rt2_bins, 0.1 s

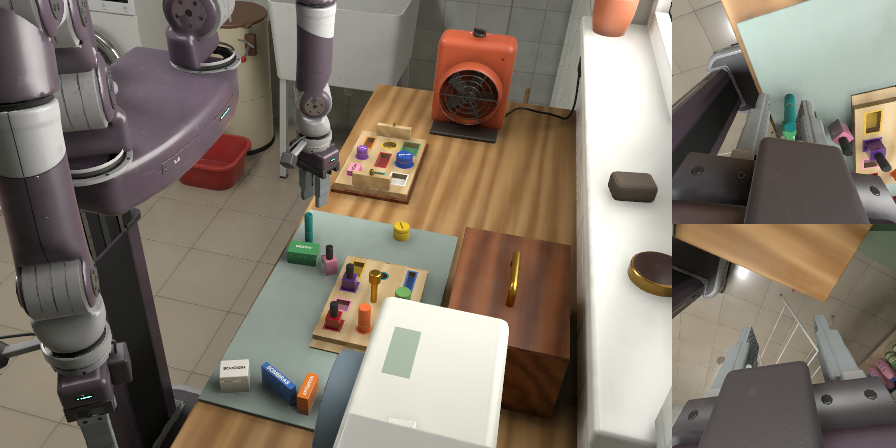R 234 -470 1062, 0 0 -100, 57 -82 0, 60. L 262 216 956, -1 1 -100, 91 -42 -1, 30. Base. Camera 635 -853 1722, -23 77 -60, 95 30 1

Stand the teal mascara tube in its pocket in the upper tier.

0 128 128 128 128 128 128 92 127 120 129 128 128 124 173 128 128 128
